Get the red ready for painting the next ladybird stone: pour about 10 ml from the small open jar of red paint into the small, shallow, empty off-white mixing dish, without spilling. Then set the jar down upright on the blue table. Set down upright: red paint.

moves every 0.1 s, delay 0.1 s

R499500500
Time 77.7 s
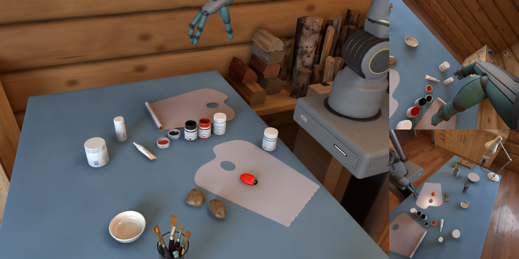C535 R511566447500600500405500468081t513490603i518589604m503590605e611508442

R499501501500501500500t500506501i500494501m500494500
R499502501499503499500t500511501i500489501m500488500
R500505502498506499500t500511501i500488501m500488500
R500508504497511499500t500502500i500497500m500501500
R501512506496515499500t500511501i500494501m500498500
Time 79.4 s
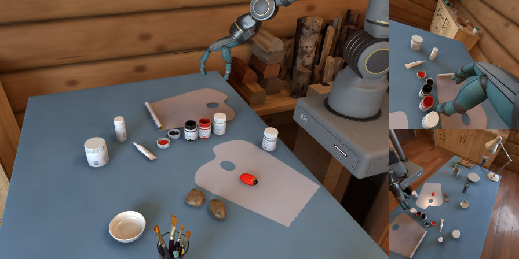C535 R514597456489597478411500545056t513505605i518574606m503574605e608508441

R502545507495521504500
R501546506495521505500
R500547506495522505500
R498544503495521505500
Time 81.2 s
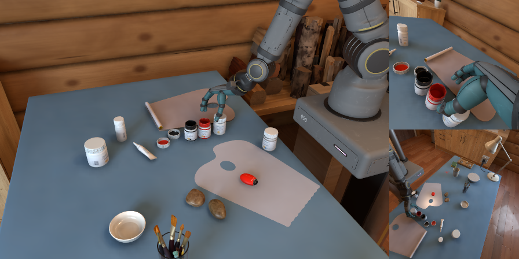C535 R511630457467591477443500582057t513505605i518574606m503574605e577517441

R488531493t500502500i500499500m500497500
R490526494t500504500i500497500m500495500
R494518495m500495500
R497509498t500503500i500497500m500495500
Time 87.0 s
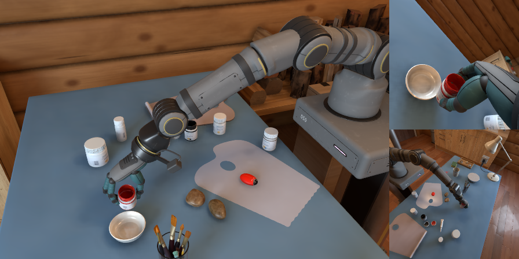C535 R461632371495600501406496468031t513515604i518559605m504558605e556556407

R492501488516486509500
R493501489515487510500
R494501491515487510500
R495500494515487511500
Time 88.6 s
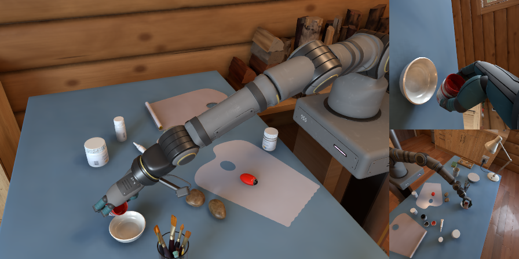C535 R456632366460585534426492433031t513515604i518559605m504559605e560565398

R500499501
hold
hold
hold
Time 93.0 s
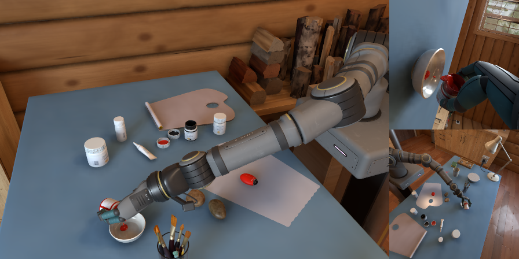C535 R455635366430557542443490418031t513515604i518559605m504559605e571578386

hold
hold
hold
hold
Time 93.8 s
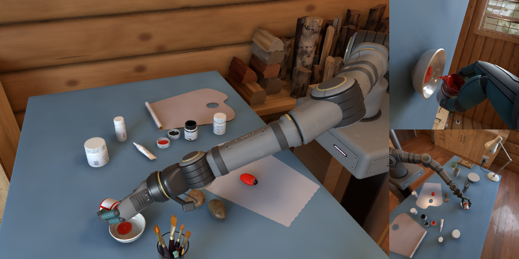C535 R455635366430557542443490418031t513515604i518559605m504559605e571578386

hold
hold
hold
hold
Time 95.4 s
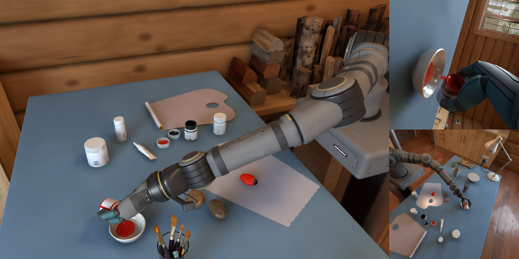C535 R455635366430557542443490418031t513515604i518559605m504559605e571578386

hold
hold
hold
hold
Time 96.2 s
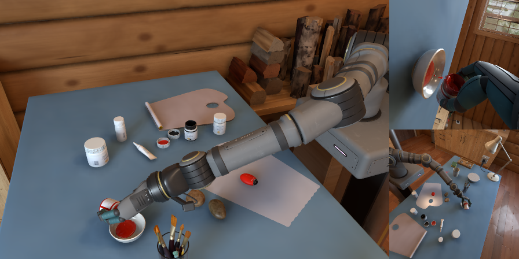C535 R455635366430557542443490418031t513515604i518559605m504559605e571578386

hold
hold
hold
hold
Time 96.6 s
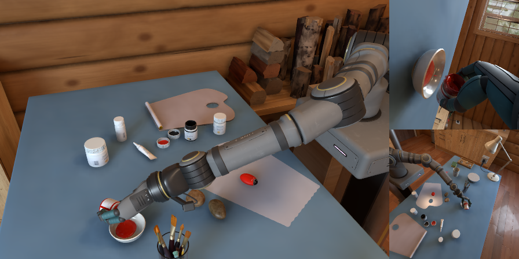C535 R455635366430557542443490418031t513515604i518559605m504559605e571578386

hold
hold
hold
hold
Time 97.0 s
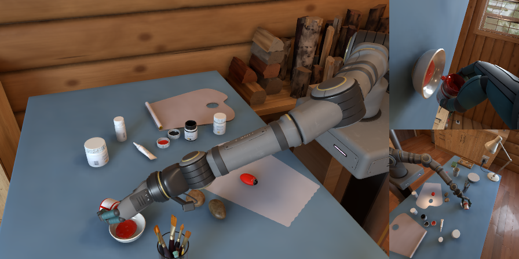C535 R455635366430557542443490418031t513515604i518559605m504559605e571578386

hold
R499499501499501499500
R499499501497502497500
R499499502495504493500
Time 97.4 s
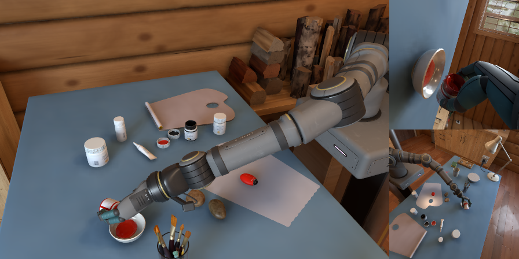C535 R455635366430558542442490419031t513515604i518559605m504559605e571578387

R500498503493505490500
R500497503490507487500
R500496503488508486500
R500494503487509485500
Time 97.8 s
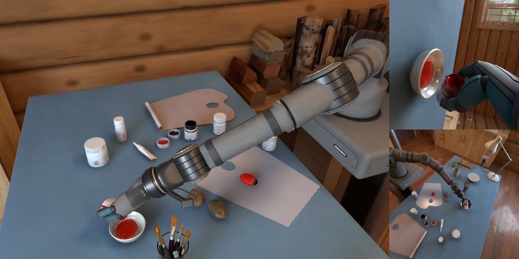C535 R455635367441569541436490424031t513515604i518559605m504559605e567572390

R500494503487509485500
R500493503486509485500
R500493503486509485500
R501492503485509486500
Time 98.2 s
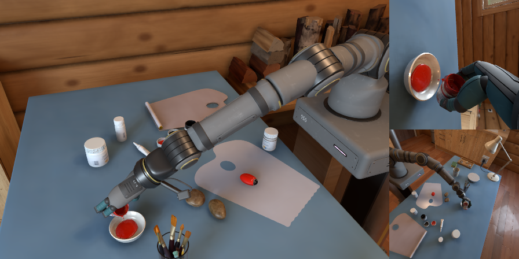C535 R456634367459584535426491433031t513515604i518559605m504559605e560566397

R502492503485510487500
R502493503485510488500
R502495503485511488500
R502496503484511488500
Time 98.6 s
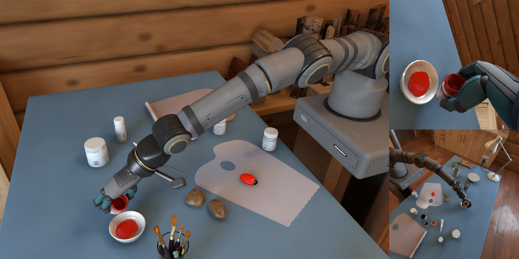C535 R457632368476594523418493443031t513515604i518559605m504559605e556563403

R502497504484511489500
R502497506484511490500
R502498509484512490500
R502498511484512491500
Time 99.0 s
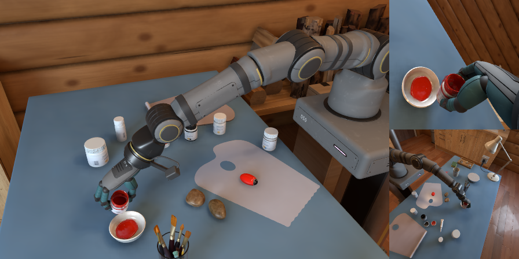C535 R458631368491599507410495456031t513515604i518559605m504559605e554562407

R502498512484512491500
R502499513483512492500
R502500515483512493500
R501501517483512494500
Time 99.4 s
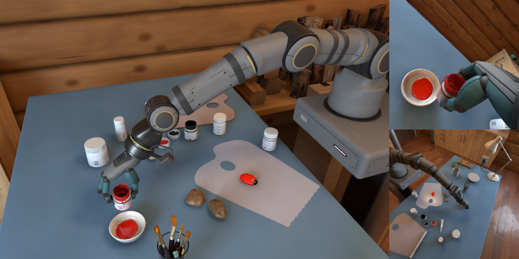C535 R459631372501599488404497471031t513515604i518559605m504559605e552559412

R501502520483512494500
R500506528485513495500
R499512534488512496500
R498520530493509498500
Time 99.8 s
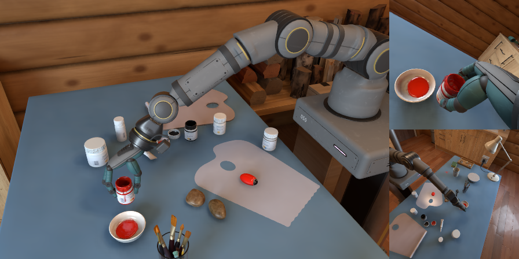C535 R459633379504595469401499486031t513515604i518559605m504559605e550555420

R499527521
R499526511
R500519505
hold
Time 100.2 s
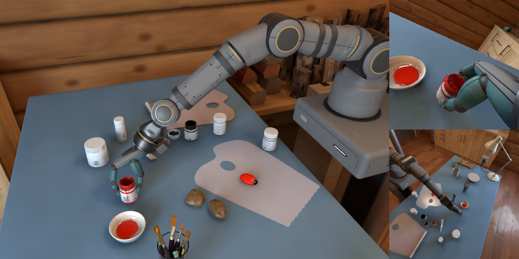C535 R458641385503593464400500492031t513515604i518559605m504559605e548557426

hold
R500501501
hold
hold
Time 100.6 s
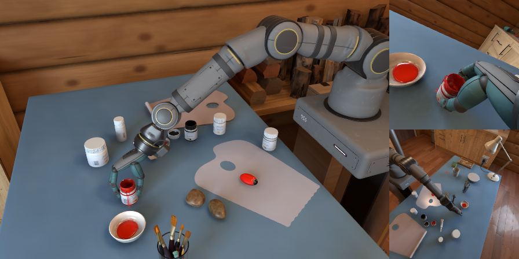C535 R459642385503593464400500492031t513515604i518559605m504559605e547559427

hold
hold
Rt501514498i499491498m500495499
Rt500505499i500496499m500498499
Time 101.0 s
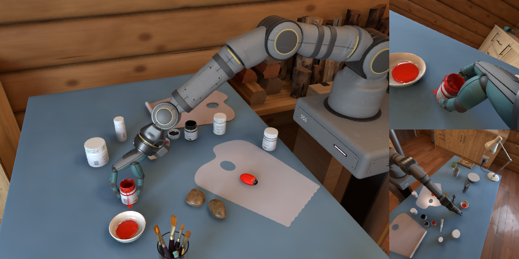C535 R458642385503593464400500492031t513515604i518559605m504559605e547559427

Rt500499500i500501500m500501500
Rt500499500
Rt500499500i500502500m500502500
Rt500498500i500502500m500503500
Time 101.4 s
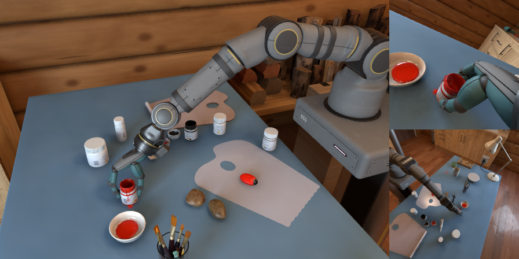C535 R458642386503593464400500492035t513513604i518560605m504560605e547559427

R500500500t500495500i500506500m500507500
Rt500492500i500510500m500510500
Rt500495500
Rt500498500
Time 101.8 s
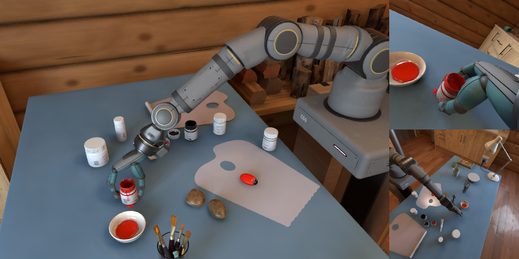C535 R458643386503593465400500492048t513508604i518568605m504568605e547559427

Rt500501500
hold
Rt500499500i500502500m500502500
R500496502t500495500i500506500m500506500
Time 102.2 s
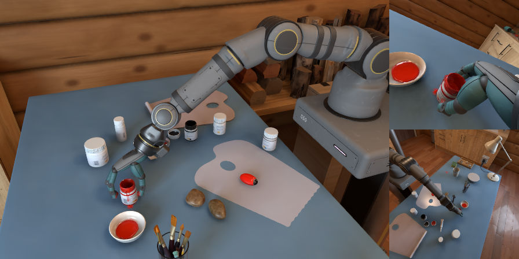C535 R458643385503593465400500492051t513507604i518571605m504571605e547559427

R500491503
R500480507
R499471510
R498459515
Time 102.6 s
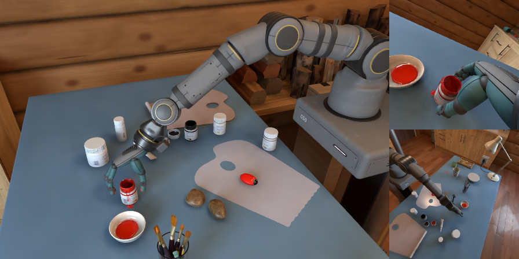C535 R458639387503593464400500492061t513503604i518577605m504576605e548557427

R499452517
R499451517
R499456515
R499467512e508483501
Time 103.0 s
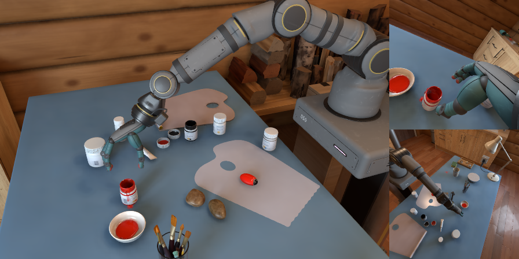C535 R458623392503593464400500492062t513503604i518577605m504577605e550547430

R500478508
R500488504
hold
hold
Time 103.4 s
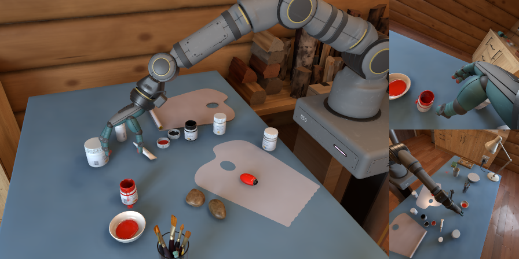C535 R458616395503593464400500492062t513503604i518577605m504577605e553542431

hold
hold
hold
hold
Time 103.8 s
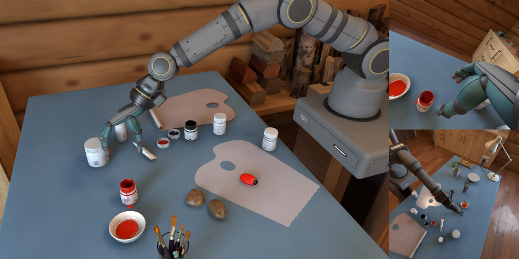C535 R458616395503593465400500492062t513503604i518577605m504577605e553542430

hold
hold
hold
hold
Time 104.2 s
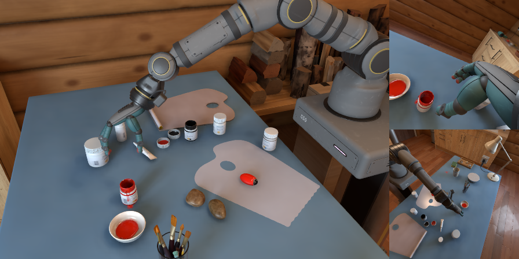C535 R458616395503593465400500492062t513503604i518577605m504577605e553542430

hold
hold
hold
hold
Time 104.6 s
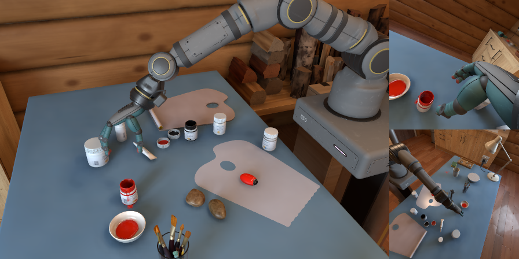C535 R458616395503593465400500492062t513503604i518577605m504577605e553542430

hold
hold
hold
hold
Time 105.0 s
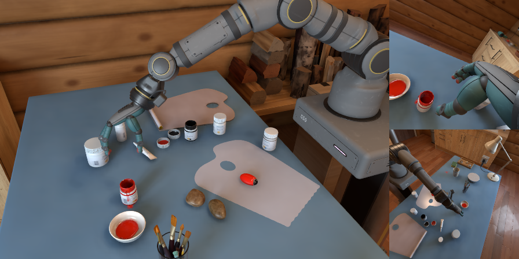C535 R458616395503593465400500492062t513503604i518577605m504577605e553542430

done
